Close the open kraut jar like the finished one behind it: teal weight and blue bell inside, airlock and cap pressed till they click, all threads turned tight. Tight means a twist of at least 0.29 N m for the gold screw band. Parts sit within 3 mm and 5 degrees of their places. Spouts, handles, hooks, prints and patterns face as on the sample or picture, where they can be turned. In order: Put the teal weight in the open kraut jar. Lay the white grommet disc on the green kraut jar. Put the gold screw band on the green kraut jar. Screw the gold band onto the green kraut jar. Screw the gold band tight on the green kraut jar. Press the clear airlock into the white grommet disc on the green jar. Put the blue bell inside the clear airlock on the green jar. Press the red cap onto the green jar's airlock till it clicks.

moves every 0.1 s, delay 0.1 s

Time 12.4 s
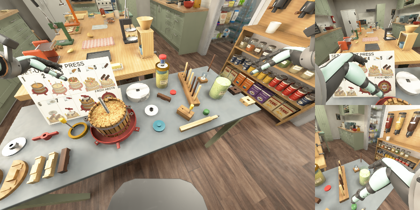C550 R581548334451577541564500577060t513490603i513588604m505537564e628546243 L406554334549577541564500423080t513510603i518411604m503411605e360541238 E500542

R487508497500499499500t500512501i500488501
R480512496499498498500t500513500i500491499
R473517494499496496500t500512500i500492499e498500510
R467523493498494494500t500505500i500498500e495505519
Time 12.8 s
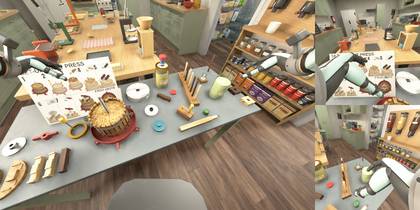C550 R573555333452579539561499579037t513505604i513573605m505537563e628545246 L406554334549577541564500423080t513510603i518411604m503411605e360541238 E500542

R462526494497492492500t501523497i501478497m500500498e492512529
R459527494496490490500t500503500i500496500m500500499e490517535
R458528493496489490500t500503500i500496500m500500501e484520539
R458528493496490490500t499494501i499507501m500500501
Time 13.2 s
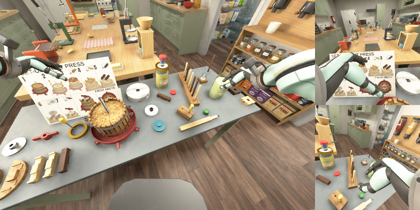C550 R558566331459586530551495586020t513517604i513561605m505537561e625550256 L406554334549577541564500423080t513510603i518411604m503411605e360541238 E500542

R458528492496490490500
R458528492496489490500
R458528493496489490500t500499500i500501500
R458528493496490490500
